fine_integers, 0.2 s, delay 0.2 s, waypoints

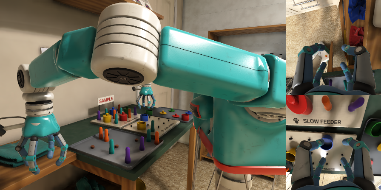R 358 -472 98, 0 1 -100, -92 -38 0, 63, tips 0 -39 123, 39 0 123, 0 38 123, -39 0 123. L 575 244 112, 0 0 -100, 99 13 0, 60, tips 0 37 123, 37 0 123, 0 -37 123, -37 0 123. Base. Camera 289 676 363, 8 -98 -16, -100 -8 1
35770,-47198,9759,-26081,17442,67,6335,0,-3867,12312,3863,0,12347,0,3808,12322,-3876,0,12333,57535,24426,11205,-20693,-23634,-95,5978,0,3656,12322,3656,0,12292,0,-3661,12311,-3665,0,12320,0,0,0

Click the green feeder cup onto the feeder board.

35489,-56249,7759,-25989,17535,-117,6417,0,-3859,12241,3852,0,12354,0,3800,12284,-3915,0,12281,57545,24393,11228,-20547,-23659,-83,5998,0,3727,12328,3726,0,12324,0,-3671,12305,-3674,0,12314,0,-5,9
